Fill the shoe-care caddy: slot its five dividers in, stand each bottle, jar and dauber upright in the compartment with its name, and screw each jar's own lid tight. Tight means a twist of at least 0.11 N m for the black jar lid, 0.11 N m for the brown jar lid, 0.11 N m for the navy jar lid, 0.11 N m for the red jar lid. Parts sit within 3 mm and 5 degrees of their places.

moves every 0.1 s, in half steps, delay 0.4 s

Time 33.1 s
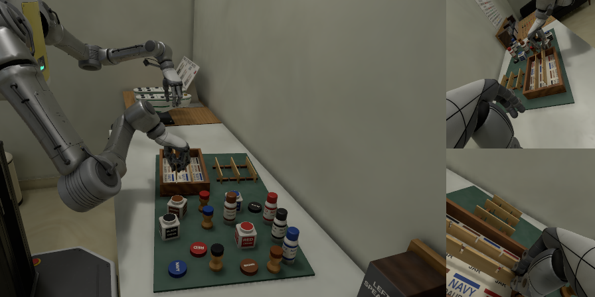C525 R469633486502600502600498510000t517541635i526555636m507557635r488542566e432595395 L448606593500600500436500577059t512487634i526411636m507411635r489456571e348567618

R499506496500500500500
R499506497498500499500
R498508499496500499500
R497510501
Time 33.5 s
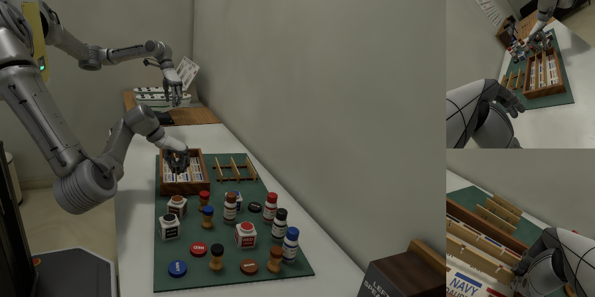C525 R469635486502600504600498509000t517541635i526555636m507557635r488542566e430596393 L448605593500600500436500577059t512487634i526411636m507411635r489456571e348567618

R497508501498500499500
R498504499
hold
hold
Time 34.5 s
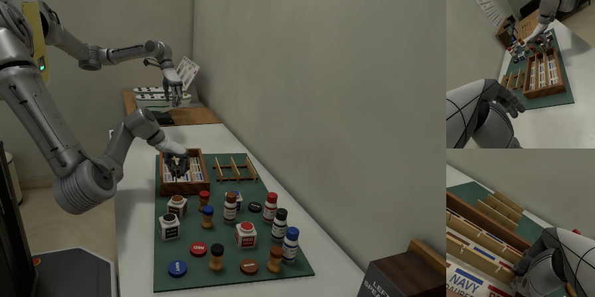C525 R469638486502600502600497509000t517541635i526555636m507557635r488542566e430597395 L448605593500600500436500577059t512487634i526411636m507411635r489456571e348567618

R499502497
R499504496
R499506496
R499508497
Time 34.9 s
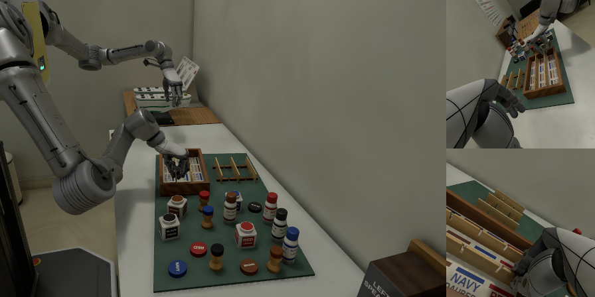C525 R469640486502600502600497509000t517541634i526555636m507557635r488542566e430597395 L448605592500600500436500577059t512487634i526411636m507411635r489456571e348567618

R498512499
R498514499
R498512499
R498508499
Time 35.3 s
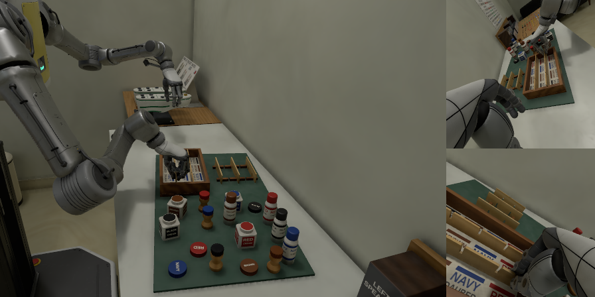C525 R469641485502600502600497509000t517541634i526555636m507557635r488542566e430597394 L448606593500600500436500577059t512487634i526411636m507411635r489456571e348568618

R499504497
hold
hold
hold
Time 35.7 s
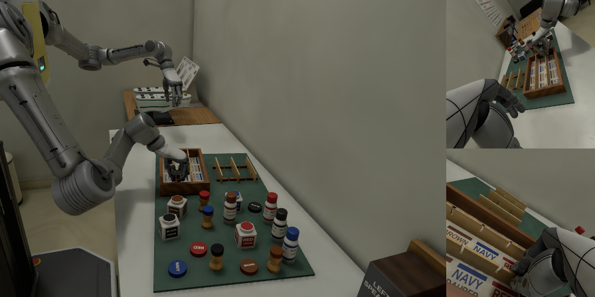C525 R469644486502600502600497509000t517541634i526555636m507557635r488542566e429597394 L448606593500600500436500577059t512487634i526411636m507411635r489456571e348568618

Rt502511497i499496499m500497499r500499501
R498502499t500501500i500501500m500499500r500500499
Rt500499500m500501500r500501500
Ri500501500r500501500
Rt500500499i500503501m500501500
Rt500500499i501505502m500502500
R499498497t499496500i500505500m500505500
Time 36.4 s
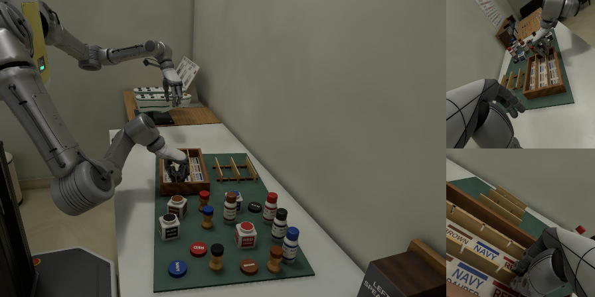C525 R469644486502600502600497509000t517540635i526555636m507557635r488541566e429597394 L448606593500600500436500577059t512487634i526411636m507411635r489456571e348568618

R499490497t499493500i500511499m500508500r501500502
R501472498t499491500i500513499m500510500r501501504
R507456505499498502500t499493500i500512499m500508500
R533454527t500497500i500507499r500501503e540482531
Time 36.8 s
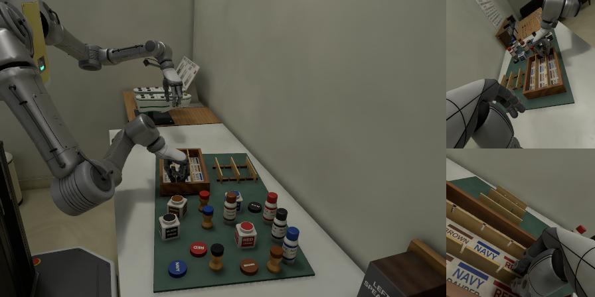C525 R469645486502600502600498509004t517538634i526557637m507559635r488542566e428598394 L448606593500600500436500577059t512487634i526411636m507411635r489456571e348568618

R560460551500496500500e555476556
R581474569498496499500t500501500e559474572
R588488574499494502500e555472577
R589494577499492502500e552470580
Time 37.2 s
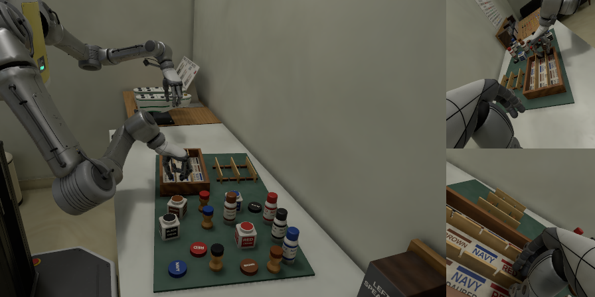C525 R470640486502600502600498510024t515530634i526569636m507569635r489543570e430597395 L448605593500600500436500577059t512487634i526411636m507411635r489456571e348568618

R588496576500492500500e546468580
R585502573501494498500e539468582
R578510566501494498500
R559520549
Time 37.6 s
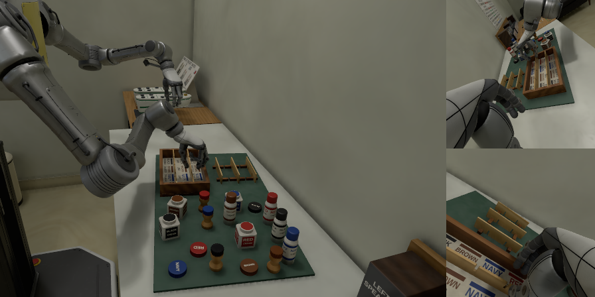C525 R487635501500600501599500514026t515530634i525572635m507571635r489543571e444590412 L448606593500600500436500577059t512487634i526411636m507411635r489456571e348568618

R535524527
R514516509
hold
hold
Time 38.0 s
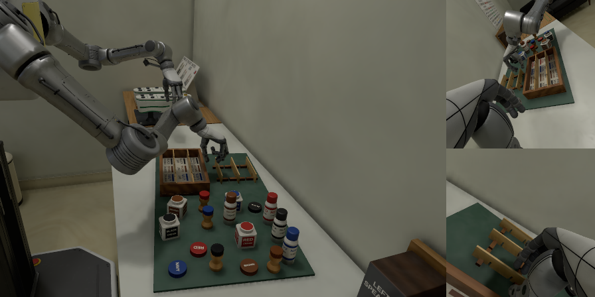C525 R502636515500600499598501518026t515530634i525572635m507571635r489543571e449585425 L448605593500600500436500577059t512487634i526411636m507411635r489456571e348568618

R499500497
Rt500502500i500499500m500498500
R501508498t501506500i500496500m500495500
R501516496
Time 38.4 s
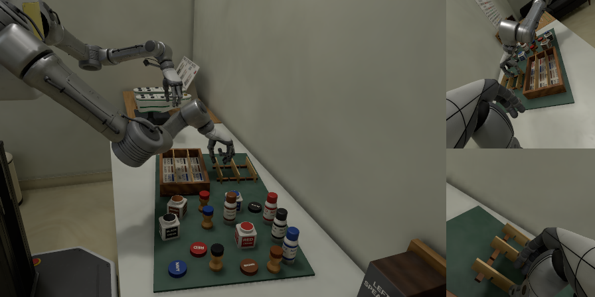C525 R507639518500600500598500518026t515530634i525572635m507571635r489543571e450584430 L448605592500600500436500577059t512487634i526411636m507411635r489456571e348567618

R499524496t501505500i500496500m500495500
R497528497t501505500i500496500m500495500
R499526497t501504500i500496500m500495500
R499518497t501504500i500496500m500495500
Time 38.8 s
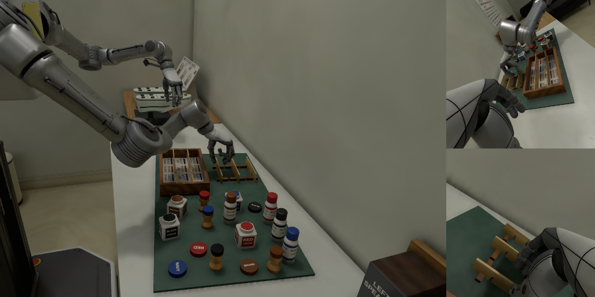C525 R507640519500600500598500518022t515532634i525570635m507569635r489543571e450585430 L448606593500600500436500577059t512487634i526411636m507411635r489456571e348568618

R499508497t501504500i500496500m500495500
R499504497t501504500i500496500m500495500
Ri500495500m500498500
Rt500500499i500495500m500500499
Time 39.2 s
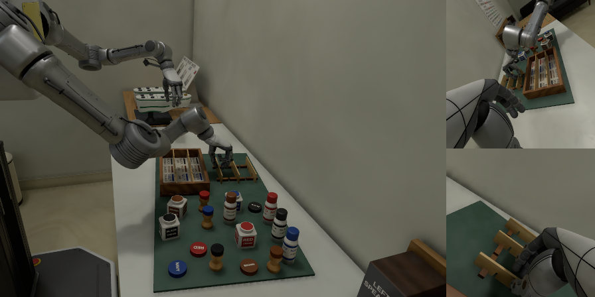C525 R508646518500600500598500518008t517539634i525565635m507562635r489543571e448587431 L448605593500600500436500577059t512487634i526411636m507411635r489456571e348568618

Ri500495500
Rt501505499i500499500m499496499
Rt501511498i499499499m499494499r500500498
R498494499t502515496i499497498m499493498r500500497
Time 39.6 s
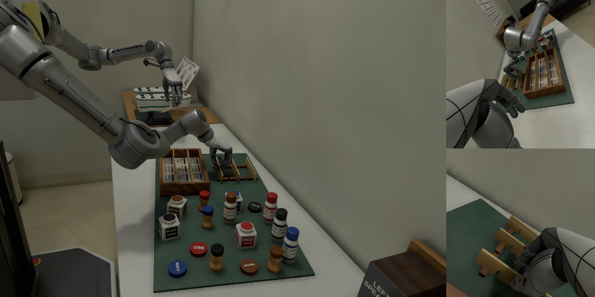C525 R508647518500600500598500518002t517541635i526560635m507559636r489543571e447587431 L448605593500600500436500577059t512487634i526411636m507411635r489456571e348568618

R499480497t501513496i499495498m500493497r500500497
R497460497500498500500t501512496i499495498m500493496r500500497
R491434497500486500500t501512496r500500497e525474477
R483416494500472500500t501512496r500500497e534466459
